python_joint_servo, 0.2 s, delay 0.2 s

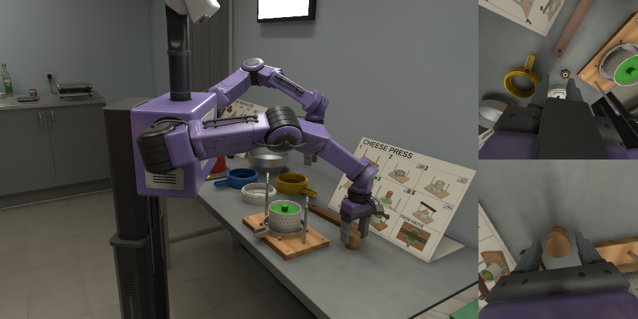R joints 104 -11 31 53 -14 -67 -71, 591 -12 40, -1 0 -100, -80 -59 1, 66. L joints 135 51 45 113 -43 -87 44, 462 238 196, 0 0 -100, -48 -87 0, 36. Torso joints 772. Base. Camera 354 -1029 620, -12 94 -32, 99 13 1
right.servo_j([1.816, -0.183, 0.534, 0.933, -0.251, -1.173, -1.231])
right.gripper.move(0.066)
left.servo_j([2.348, 0.898, 0.777, 1.978, -0.747, -1.522, 0.775])
left.gripper.move(0.036)
torso.move(0.772)
base.move(0.000, 0.000, 0.000)

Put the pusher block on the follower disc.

right.servo_j([1.807, -0.186, 0.531, 0.927, -0.253, -1.168, -1.233])
right.gripper.move(0.026)
